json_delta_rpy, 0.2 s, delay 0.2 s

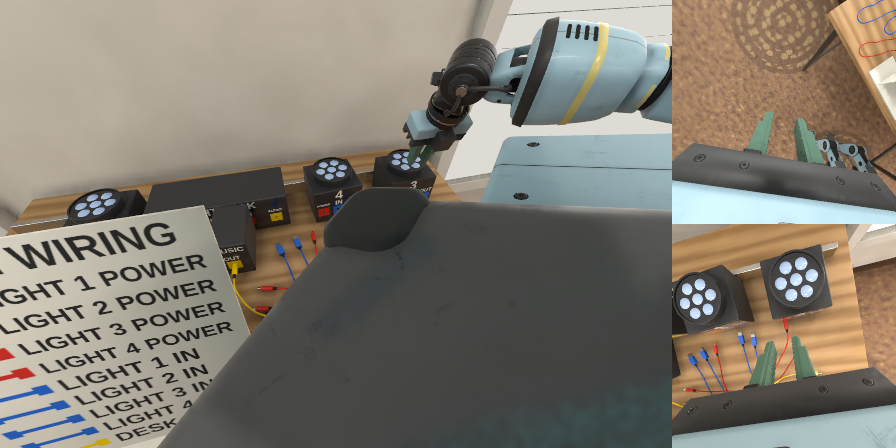R 255 -598 221, 25 -23 -94, -69 -72 0, 23. L 288 570 333, 35 0 -94, -1 -100 0, 30. Base. Head -58 48. Camera 140 -67 564, 36 -57 -74, -85 -53 0

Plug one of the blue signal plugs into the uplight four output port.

{"right": {"position": {"x": 7.5, "y": 10.6, "z": -0.7}, "rotation": {"roll": 0.4, "pitch": 0.3, "yaw": 0.0}, "grip": 0.20}}
